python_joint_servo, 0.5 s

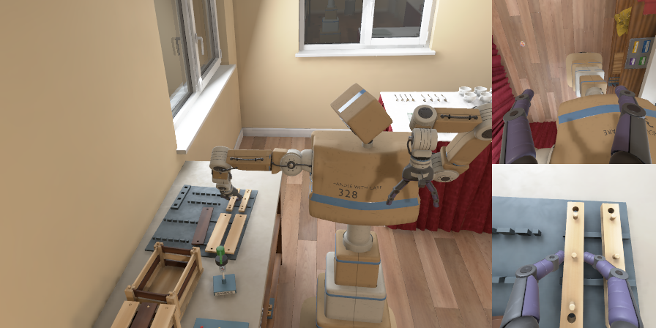R joints 19 93 -145 88 2 5 0, -289 -615 27, -57 3 -82, 4 100 0, 24, tips 0 -21 146, 0 20 146. L joints 152 16 -94 108 -84 60 -87, 250 132 438, 0 0 -100, 0 -100 0, 126, tips 0 75 146, 0 -74 147. Torso joints 532. Base. Camera 1436 -178 1271, -85 -17 -50, -17 98 -6
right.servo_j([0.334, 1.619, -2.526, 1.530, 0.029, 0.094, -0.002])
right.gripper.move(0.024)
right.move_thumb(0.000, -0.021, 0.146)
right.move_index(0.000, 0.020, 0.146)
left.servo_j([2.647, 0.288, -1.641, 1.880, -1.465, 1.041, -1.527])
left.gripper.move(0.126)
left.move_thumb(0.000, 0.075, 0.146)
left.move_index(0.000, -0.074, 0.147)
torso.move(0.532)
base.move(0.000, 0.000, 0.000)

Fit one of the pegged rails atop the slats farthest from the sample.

right.servo_j([0.253, 1.705, -2.408, 1.591, -0.015, 0.088, -0.073])
right.gripper.move(0.008)
right.move_thumb(0.000, 0.009, 0.131)
right.move_index(0.000, -0.019, 0.124)
left.servo_j([2.652, 0.286, -1.645, 1.873, -1.469, 1.046, -1.536])
torso.move(0.531)
